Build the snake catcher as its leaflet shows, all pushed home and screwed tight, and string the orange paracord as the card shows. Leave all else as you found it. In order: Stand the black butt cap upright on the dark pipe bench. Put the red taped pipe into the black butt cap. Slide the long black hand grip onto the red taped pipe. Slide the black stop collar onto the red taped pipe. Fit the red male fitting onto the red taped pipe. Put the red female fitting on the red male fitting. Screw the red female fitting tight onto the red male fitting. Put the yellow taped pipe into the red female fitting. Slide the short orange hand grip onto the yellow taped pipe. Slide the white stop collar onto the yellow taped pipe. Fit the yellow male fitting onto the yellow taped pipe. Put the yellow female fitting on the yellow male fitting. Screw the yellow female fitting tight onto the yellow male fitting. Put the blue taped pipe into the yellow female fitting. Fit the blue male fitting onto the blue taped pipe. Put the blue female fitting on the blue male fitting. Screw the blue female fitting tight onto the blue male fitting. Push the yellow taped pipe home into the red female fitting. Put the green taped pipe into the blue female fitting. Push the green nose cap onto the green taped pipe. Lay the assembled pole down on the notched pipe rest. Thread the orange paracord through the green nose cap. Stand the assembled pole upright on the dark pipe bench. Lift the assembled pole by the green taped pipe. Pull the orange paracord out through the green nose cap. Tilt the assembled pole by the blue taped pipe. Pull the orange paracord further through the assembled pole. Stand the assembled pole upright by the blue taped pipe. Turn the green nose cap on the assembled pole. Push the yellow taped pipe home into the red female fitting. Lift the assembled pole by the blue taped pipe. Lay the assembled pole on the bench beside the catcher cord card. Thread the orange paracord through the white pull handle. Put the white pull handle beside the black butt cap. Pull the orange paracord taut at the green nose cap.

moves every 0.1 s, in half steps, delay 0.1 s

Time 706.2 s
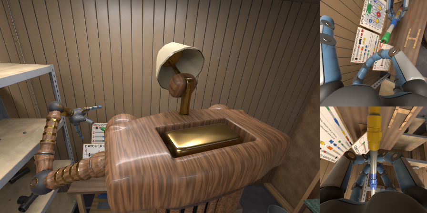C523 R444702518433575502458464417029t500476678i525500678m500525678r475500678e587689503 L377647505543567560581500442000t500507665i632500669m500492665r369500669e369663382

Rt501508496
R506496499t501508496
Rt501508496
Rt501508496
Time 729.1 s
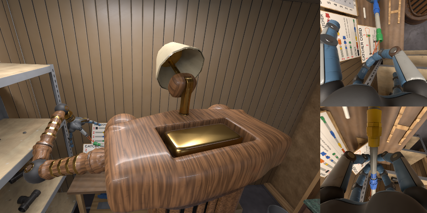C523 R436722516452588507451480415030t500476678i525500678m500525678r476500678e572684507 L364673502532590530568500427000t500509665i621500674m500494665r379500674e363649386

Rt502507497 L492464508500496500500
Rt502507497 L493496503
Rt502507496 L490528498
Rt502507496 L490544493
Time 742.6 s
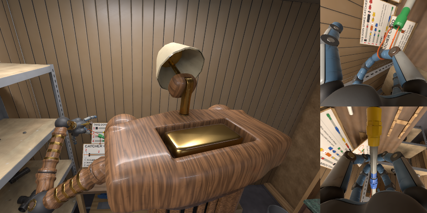C523 R444709518442581504454471416030t500476678i525500678m501525679r476500678e583687505 L363662505505562578586537465000t500507663i615500677m500492663r375500673e378674364

R528470505498500510500t502507497 L532426508509510509500r502500501
R530468504498500510500t502507497 L535428509509508509500r502500501
R530468504498498510500t502507497 L536428508507508510500r502500501e477464517
R531470506498498510500t502507497 L538426507507510510500r502500501e476460515
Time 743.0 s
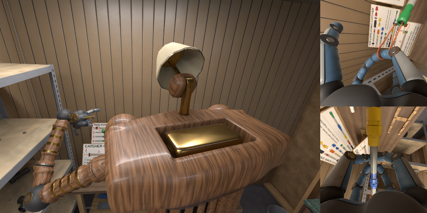C523 R449703520436577503456467417030t500476678i525500678m501525679r476500678e590689503 L370645508506557582581546462000t500507663i615500677m500492663r378500675e373668367

R531470506496500511500t502507497 L541426508509510511500r502500501e478462519
R534470507496500511500t502507497 L543428509509510511500e479466522
R534468507498500510500t502507497 L543428509509510509500e480462524
R534470507498500510500t502507497 L547426507509510509500r501500500e481460526
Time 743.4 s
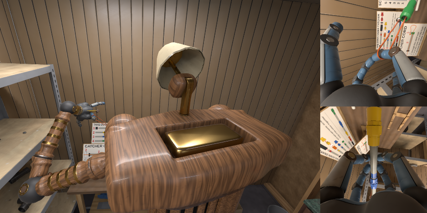C523 R456696521431572501459462417030t500476678i525500678m501525679r476500678e597691500 L378630510507553584574554459000t500507663i615500677m500492663r380500675e368658371

R536472506496500511500t502507496m492487493r511507494 L548428509509510509500e482460528
R536472506496500511500t502507496 L548430509509510509500r502500500e483460530
R536472506499500512500t502507496 L551432510509508509500r503500501e483458531
R536474506498500510500t502507497 L552432509509508509500r503500501
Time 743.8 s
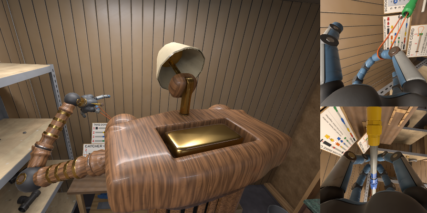C523 R463690523425566500462457418029t500476678i525500678m500525679r476500678e603693496 L388614512510549587566562458000t500507663i615500677m500492663r381500676e363648376

R536476506498500510500t502507497 L552434508507510510500
R534478507498498510500t502507497 L550436508507510510500
R534478507496500511500t502507497 L551438510508508508500e490456531
R534478507498500510500t502507497 L551440510508508508500
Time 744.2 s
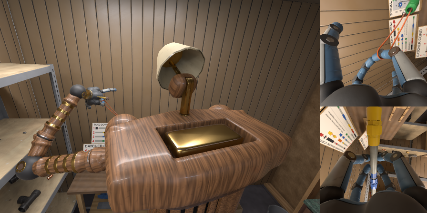C523 R470685524420561499465453419029t500476678i525500678m500525678r476500678e609696492 L399599515512546588558569457000t500507663i615500677m500492663r384500677e360638383

R533480505497500508500t502507497 L548444509508508508500
R531482506497500508500t502507496e519502489 L547446507508506508500
R528484505497498508500t502507496 L545448508505506506500
R528486505499498507500t502507496 L545450508505506506500
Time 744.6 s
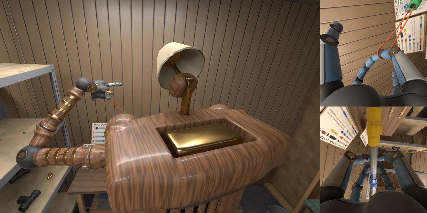C523 R477680526416555498469449420029t500476678i525500678m500525678r476500678e614698486 L410586517514541590552575458000t500507663i615500677m500492663r384500677e358625391

R527488506499500507500t502507497r511507495 L542454505505506506500
R526488504499500507500t502507497 L539458504505506506500e499464522
R523490503498500505500t502507497 L535462504504506505500
R521490502498500505500t502507497i489494495 L532466503503504503500
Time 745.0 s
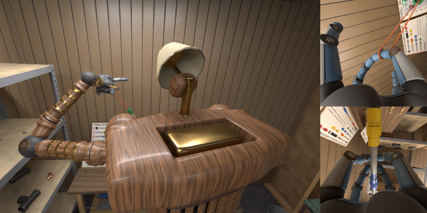C523 R481678527414550497472447420030t500476678i525500678m500525678r476500678e616700483 L418577519516540591547578458000t500507663i615500677m500492663r384500677e358619395

R519492503t502507497 L526472504503504503500
R514494502499500503500t502507497 L521478504503504503500
R512496501499500503500t502507496 L519484503
R509496500t502507496 L513488499501502502500
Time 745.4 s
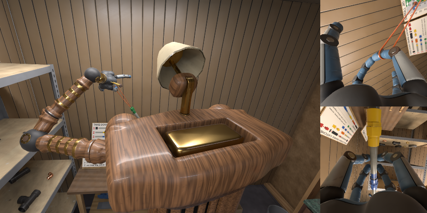C523 R484676528412548497473446420030t500476678i525500678m500525678r476500678e617701481 L423571521517538591543580459000t500507663i615500677m500492663r384500677e358614400

R506496499t502507496 L509492496
Rt502507496
Rt502507497r511506495
Rt502507497
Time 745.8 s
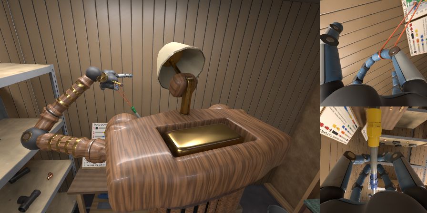C523 R485676528412547497474445420030t500476678i525500678m501525678r476500678e617701480 L425570521518537591542581459000t500507663i615500677m500492663r384500677e359612401

Rt502507497
Rt502507496
R505498498t502507496 L505496498
R508498499t502507496 L508492499
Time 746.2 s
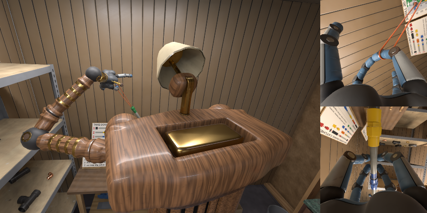C523 R485676528412547497474445420030t500476678i525500678m501525678r476500678e617701480 L425570521518537591542581459000t500507663i615500677m500492663r384500677e359613401

R509496500499500503500t502507497 L511488500
R512496501t502507497 L515486500
R513494501499500503500t502507497 L521482502500502500500
R516492502499500503500t502507497i489495494 L523478503
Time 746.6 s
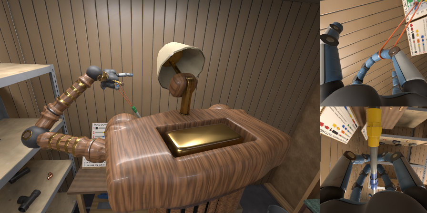C523 R486675529411546496474445421030t500476678i525500678m501525678r476500678e618701480 L426569521518537591542581459000t500507663i615500677m500492663r384500677e359611402

R519492503499500503500t502507497 L528474503501504502500
R521492502498500505500t502507497 L533470505e505470522
R523490503498502505500t502507497 L538466507501504502500e508460523
R526488504498502505500t502507497 L543464507501504502500e511458530
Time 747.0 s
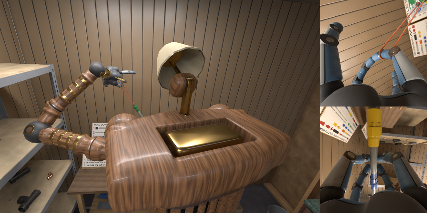C523 R489674529410544496476444421030t500476678i525500678m500525678r476500678e619702478 L431563523519537591541581458000t500507663i615500677m500492663r384500677e360605406

R528486505498500505500t502507497 L547462507501504502500
R531488506498500505500t502507497 L550462508501506502500
R531490506499500507500t502507496 L551462510502506504500
R529490507497500508500t502507496 L551462510501506506500
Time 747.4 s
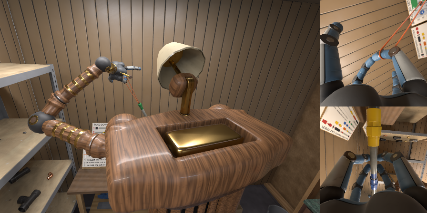C523 R495671531408540496478442422030t500476678i525500678m500525678r476500678e621703474 L441556525522537590538582457000t500507663i615500677m500492663r384500677e362596413

R528488505496500506500t502507496e511500495 L550464508501506506500e519456533
R530488504498500505500t502507497i489494495e514498496 L552464508502506505500e520460530
R530490504498500505500t502507497 L552466509502506505500e522464534
R530492504498500505500t502507497 L552466509502508505500e523468536
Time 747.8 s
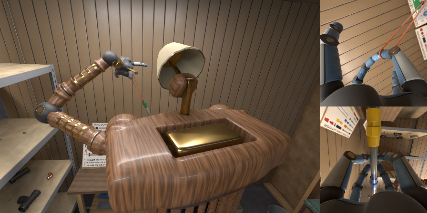C523 R502668532406535496481439423030t500476678i525500678m501525678r476500678e623705471 L454547528524537590532584457000t500507663i615500677m500492663r384500677e368583422

R531492506498500505500t502507497 L555470510502508505500e524468535
R529494507499500507500t502507497 L555472510503508507500
R529494507497500508500t502507497r511505495 L555476510503508507500
R528494505496500506500t502507497 L555476510503506507500
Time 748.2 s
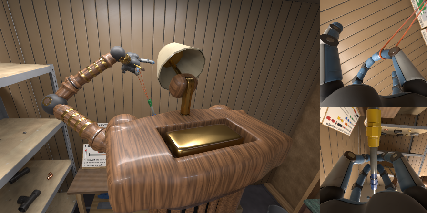C523 R507667534405530496484438423030t500476678i525500678m501525678r476500678e624706468 L464542531527537589526586456000t500507663i615500677m500492663r384500677e372577427

R530494504498500505500t502507496 L557480510502506510500e529466531
R530496504498500505500t502507496 L559482509502508510500e529468531
R528496505498498505500t502507497 L557484510503508507500e529474531
R527496506498500505500t502507497 L552486509503508507500
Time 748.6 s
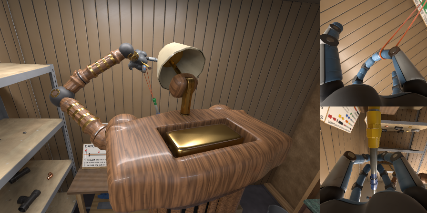C523 R514666535404526495487436424030t500476678i525500678m500525678r476500678e624707464 L477538534529537588517589457000t500507663i615500677m500492663r384500677e379570434

R524496505498500505500t502507497 L547490507503508507500
R521496502498500505500t502508496 L540490506503506507500
R518496501t502508496r511506495 L535490504503504507500e525496532
R515496500499500503500t502508496 L531492501502504505500e527512545
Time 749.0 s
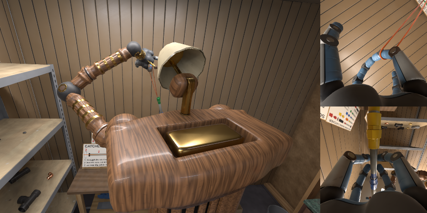C523 R519665537403522495490434425029t500476678i525500678m500524678r476500678e624708462 L487535537532537587510590458000t500507663i615500677m500492663r384500677e385565439

R512496501t502507497 L525494502502504504500e520516539
R509498500499500503500t502507497 L519496503502504504500
R505498498t502507497 L511496500502502504500
Rt502508496 L506496495501502502500
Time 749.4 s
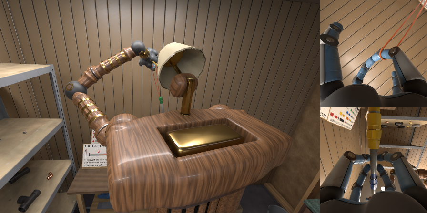C523 R522665538402520495491434426029t500476678i525500678m500524678r476500678e624708461 L494534539533537587505591459000t500507663i615500677m500492663r384500677e390566446

Rt502508496
R500498496t502508496
Rt502507497 L498498496
R499498498t502507497
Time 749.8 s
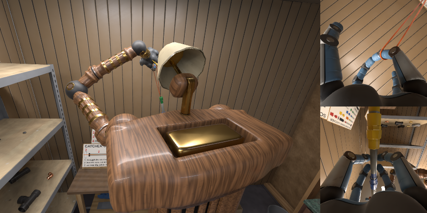C523 R522665538402520495491434426029t500476678i525500678m500524678r476500678e624709461 L495534538533537587504591459000t500507663i615500677m500492663r384500677e390565447

Rt502507497
Rt502508496
Rt502508496 L498498495
R498498495t502508496 L496498491
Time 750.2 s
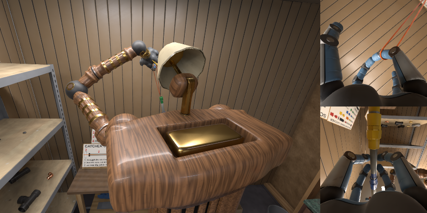C523 R522665538402520495491434426029t500476678i525500678m500524678r476500678e624709461 L495534539533537587504591459000t500507663i615500677m500492663r384500677e390565447

R495498494t502507496
Rt502507496
Rt501507496r511507494
Rt501507497m492488494 L498498496
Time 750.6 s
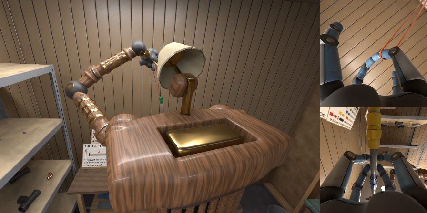C523 R522665537402520495491434426029t500476678i525500678m500524678r476500678e624709461 L494534538533537587504591459000t500507663i615500677m500492663r384500677e390566447

Rt501508497
Rt501508497
Rt501508496
R501500497t502507496
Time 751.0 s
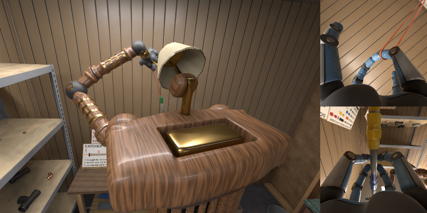C523 R522665537402520495491434426029t500476678i525500678m500525678r476500678e624709461 L494534538533537587504591459000t500507663i615500677m500492663r384500677e390566447

Rt502507496e503492501 L498500496e499500503
Rt501507496e499490498 Le496498502
Rt501507496r510507495e493488494 Le495496502
Rt501507497e492486492 L499500494e495494502
